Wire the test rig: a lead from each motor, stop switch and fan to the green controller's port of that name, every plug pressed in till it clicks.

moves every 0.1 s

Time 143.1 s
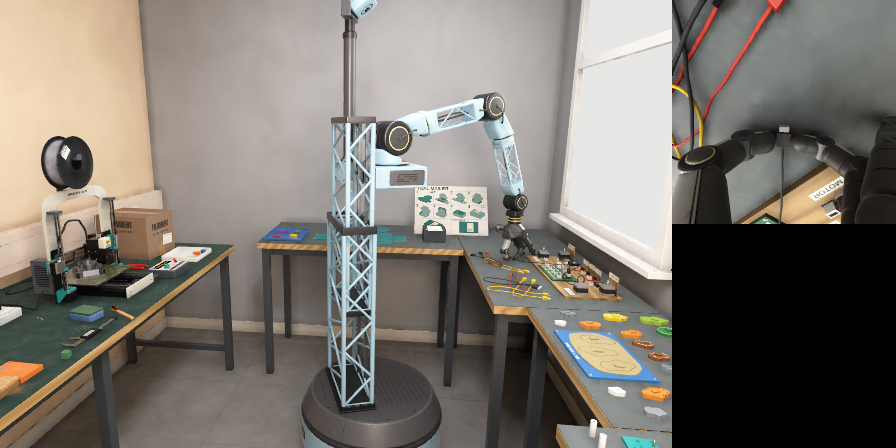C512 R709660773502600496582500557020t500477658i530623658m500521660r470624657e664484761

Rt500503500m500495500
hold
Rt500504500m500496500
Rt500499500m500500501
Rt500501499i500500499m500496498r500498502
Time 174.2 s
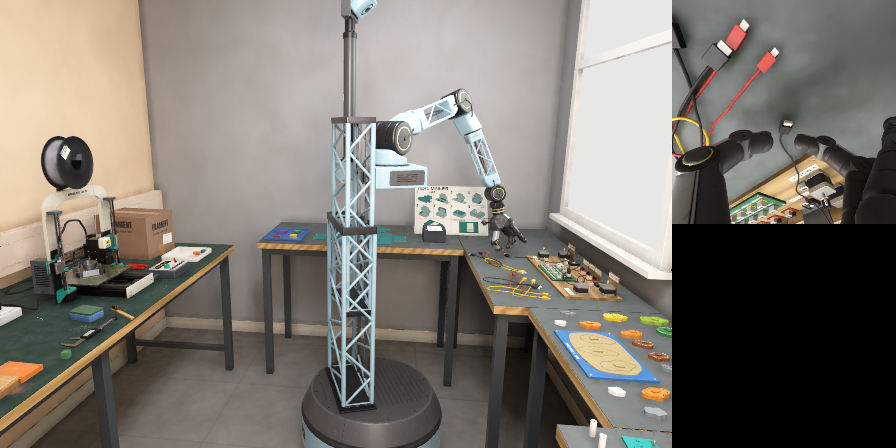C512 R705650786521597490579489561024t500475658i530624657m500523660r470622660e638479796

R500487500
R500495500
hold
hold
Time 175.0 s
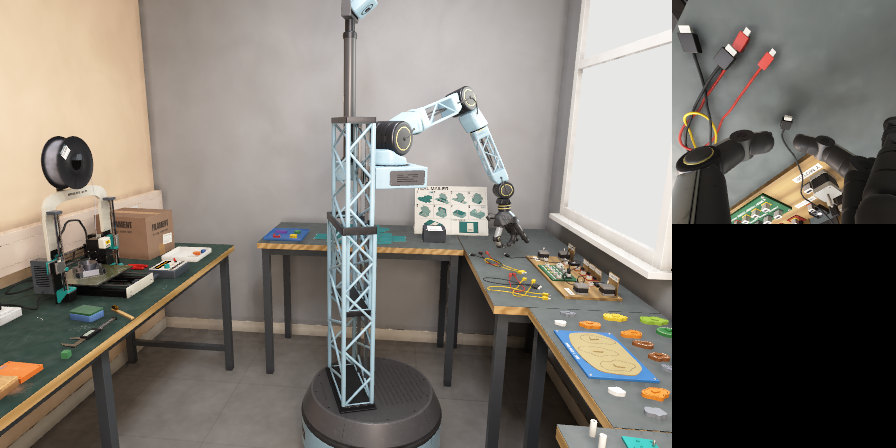C512 R706648785507600494583497556021t500476658i530623658m500521659r470621660e644477788

R503502495517506511500t500502499i500499501m500496499r500502498e537499450
R503502495519506510500t500500501i500502499m500500501r500504496e536500445
R503502495521506508500t500501500m500498500r500504496e535503442
R503502495523506507500m500501501e532507444
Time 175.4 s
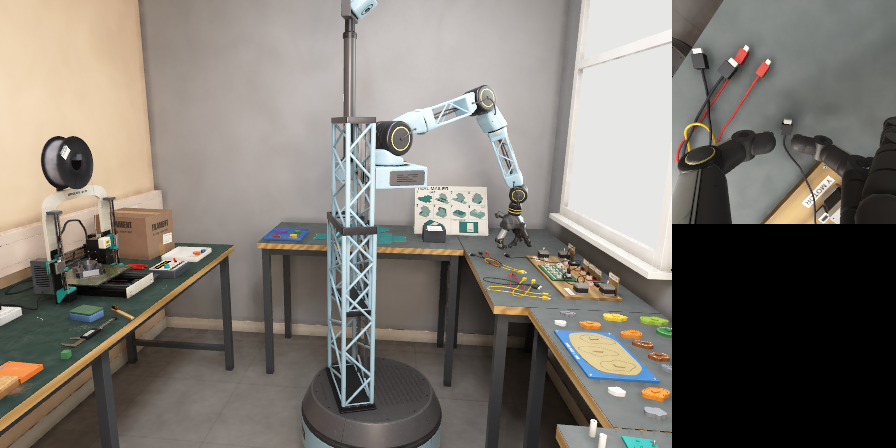C512 R706649784493598520588496548017t500478658i530625657m500518659r470620661e658477768

R502503495526506508500r500505496e531515443
R503503495529506507500e529524446
R504503494530506506500e527531445
R503504495528505506500e525536443
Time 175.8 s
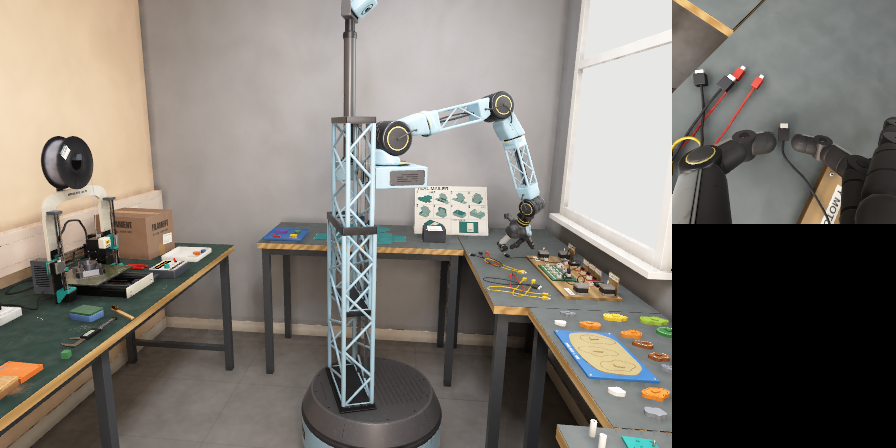C512 R707650783487582556592489537017t500478658i530625657m500519660r470623659e670486746

R502504495523504505500e520535448
R502503496518504503500e513527459
R501501498511503502500r500502498
hold
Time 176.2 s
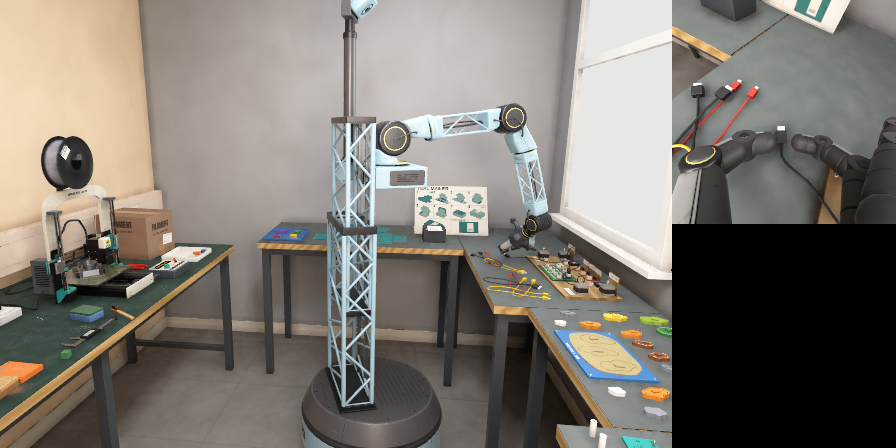C512 R708650782486564575595486529017t500478658i530625657m500519660r470623659e676497730

R500500500501500500500
Rr500503497
R500502500
R500509500499501499500
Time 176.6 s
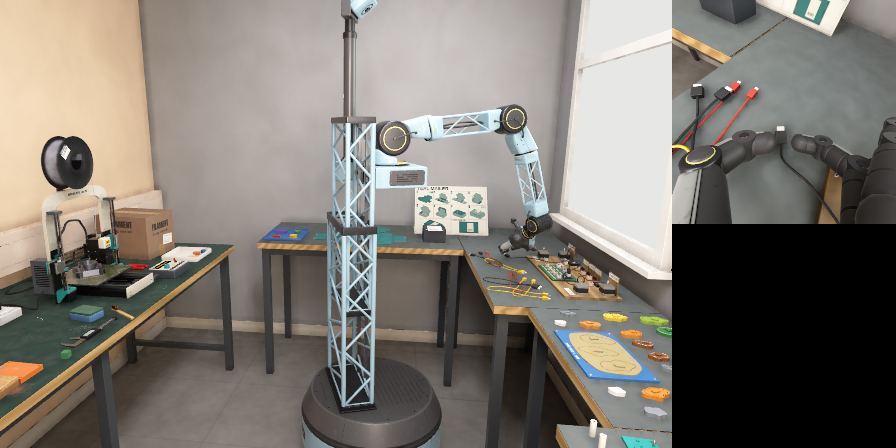C512 R708651782486564576595486529017t500479658i530625657m500519660r470623659e676498730

R500517501498502499500
R500518502
R500514503499501500500
R499507502
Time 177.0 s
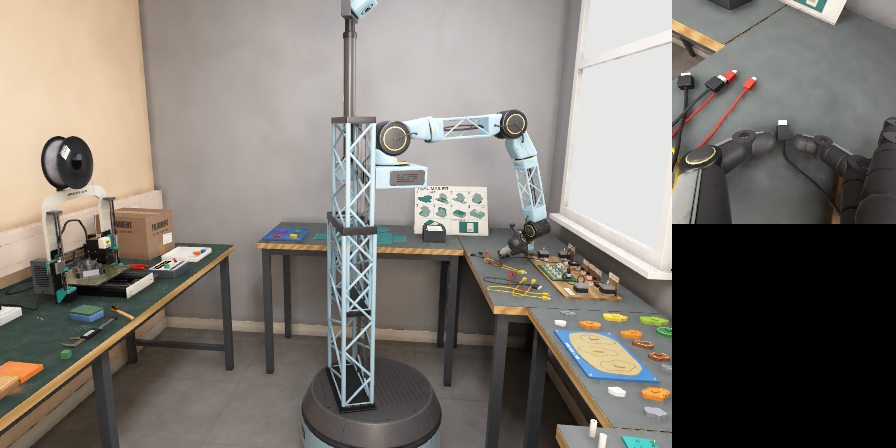C512 R708657783488565575595486528017t500479658i530625657m500519660r470623659e677503730

Rr500502498
Rr500502498
hold
hold
R500501500r500503497
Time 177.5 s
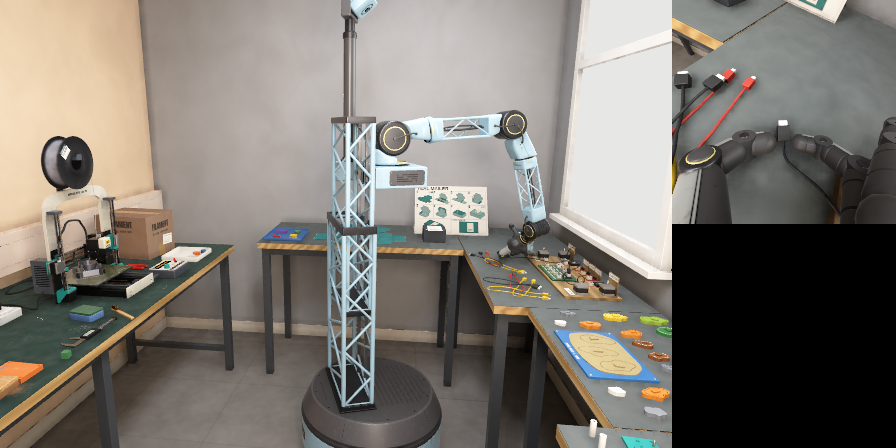C512 R708658783489566575595485528017t500479658i530625657m500519660r470624658e677503730

Rt500502500m500498500r500502498
R500501500t500505500m500495500r500501499
hold
Rt500504500m500495500
Rt500499500m500499500
